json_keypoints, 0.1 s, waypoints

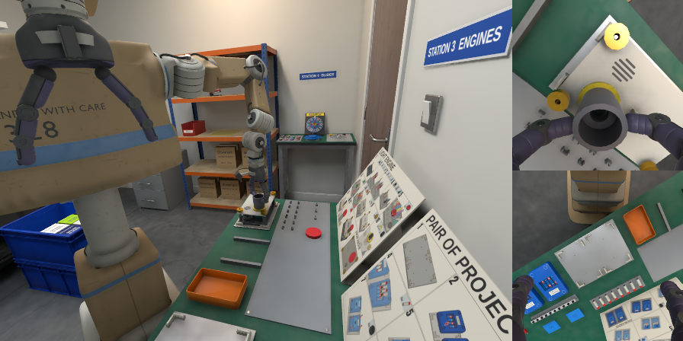R 284 10 1229, 0 0 -100, 0 100 0, 126, tips 0 -74 146, 0 74 147. L 60 488 872, 0 3 -100, -98 21 1, 41, tips 0 32 131, 0 -27 130. Base. Camera 674 -28 1287, -72 60 -34, 66 75 -7
{"right": {"points": [284.3, 10.4, 1348.8, 284.2, -63.0, 1229.0, 284.0, 83.1, 1228.6], "thumb": [0.0, -74.4, 146.1], "index": [0.0, 73.6, 146.7]}, "left": {"points": [60.1, 485.0, 991.5, 29.9, 494.9, 871.7, 90.0, 481.8, 871.3], "thumb": [0.0, 31.5, 131.2], "index": [0.0, -26.6, 130.1]}, "base": [0.0, 0.0, 0.000]}

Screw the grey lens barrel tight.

{"right": {"points": [284.3, 10.1, 1348.1, 284.2, -63.1, 1228.3, 284.1, 83.0, 1228.0]}, "left": {"points": [58.8, 483.7, 991.0, 37.4, 498.8, 871.6, 78.9, 476.2, 870.6], "thumb": [0.0, 25.8, 128.4], "index": [0.0, -16.1, 126.3]}, "base": [-0.1, 0.0, 0.000]}
